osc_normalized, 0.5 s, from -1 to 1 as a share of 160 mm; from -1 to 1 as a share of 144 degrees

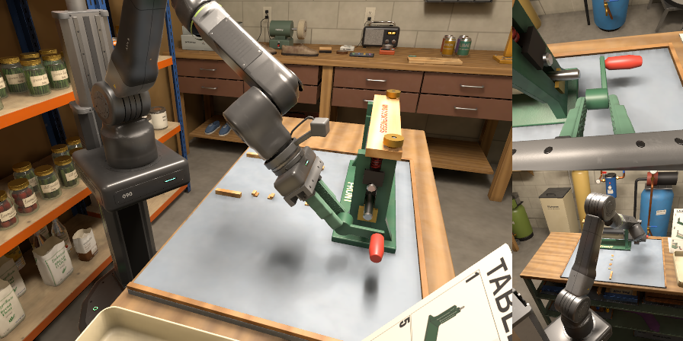R 720 113 108, 59 36 -72, 52 -86 0, 29. Base. Camera 1025 -314 468, -68 56 -47, 64 77 -1

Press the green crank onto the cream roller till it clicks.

[0.176, 0.096, 0.028, 0.002, -0.004, 0.002, 0.65, 0.000, 0.000, 0.000]
